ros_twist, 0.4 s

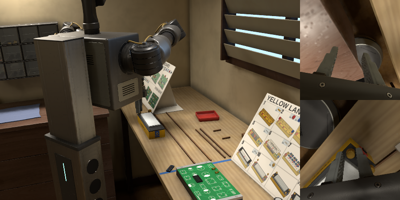R 371 62 841, 0 0 -100, 95 33 0, 24. L 369 304 881, 0 0 -100, 21 -98 0, 47. Base. Camera -785 -954 1415, 74 60 -32, 61 -79 -6

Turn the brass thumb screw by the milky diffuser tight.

right_twist: {linear: {x: -0.001, y: 0.000, z: -0.001}, angular: {x: 0.00, y: 0.00, z: 1.26}}
right_gripper: {position: 0.000}
left_twist: {linear: {x: 0.000, y: 0.000, z: 0.000}, angular: {x: 0.00, y: 0.00, z: 0.00}}
left_gripper: {position: 0.047}
cmd_vel: {linear: {x: 0.000, y: 0.000}, angular: {z: 0.000}}
